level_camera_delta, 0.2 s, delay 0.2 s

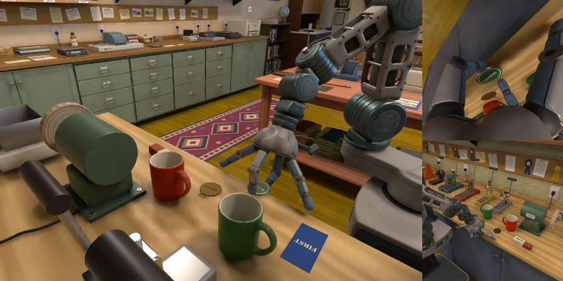R 127 400 536, -33 88 -35, -60 -48 -64, 43, tips 0 -32 157, 124 0 138, 0 30 157, -124 0 138. Camera 1269, 1 45 89, 100 -2 0

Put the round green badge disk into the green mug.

R500474499500500500492t500504500i500500500m500496499r500500500
